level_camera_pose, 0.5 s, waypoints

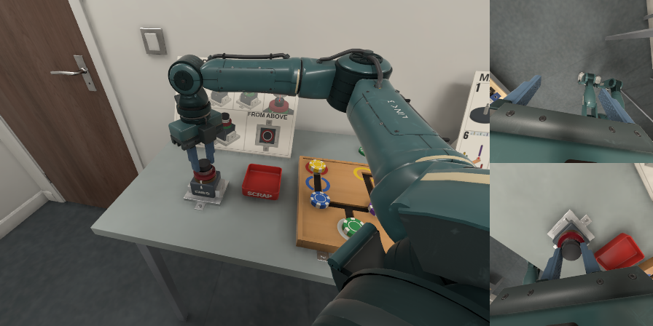R -104 328 421, 1 100 0, 68 -1 73, 35. L -495 209 -55, 0 100 0, 79 0 61, 110. Base. Head -37 38. Camera 1281, 0 62 79, 100 0 0
R474582355501600500568499573035 L376552236500600500579500561110 B500500500 E500500

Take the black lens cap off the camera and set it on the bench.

R474578355501600500568499573023 E501500
